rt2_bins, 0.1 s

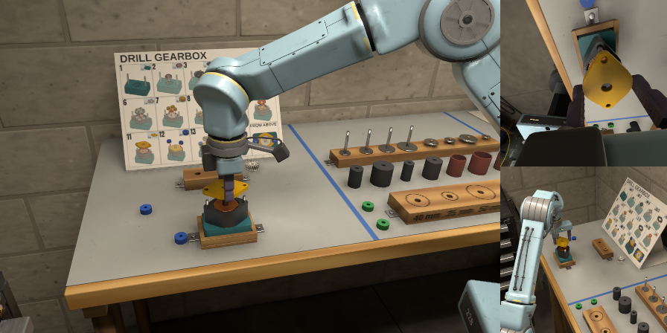R 641 -73 118, -1 0 -100, 39 -92 0, 58. Base. Camera 505 486 506, 15 -85 -50, -98 -18 1

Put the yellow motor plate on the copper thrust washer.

0 128 128 127 128 128 128 85 128 128 128
